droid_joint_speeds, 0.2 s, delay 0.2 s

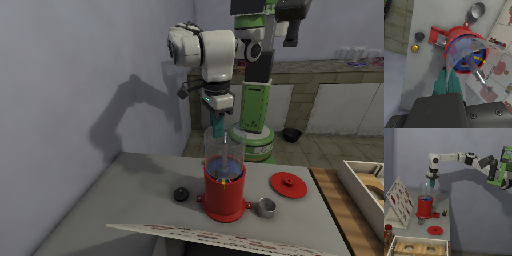R joints 32 104 -99 71 -74 87 81, 898 62 261, -1 0 -100, 69 73 -1, 7. Torso joints 407. Base. Camera 1300 225 536, -73 -45 -51, -48 87 -7

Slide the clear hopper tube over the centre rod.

[-0.04, -0.03, -0.04, -0.01, -0.03, -0.01, 0.02, 1.00, 0.000, 0.000, 0.000, 0.00]
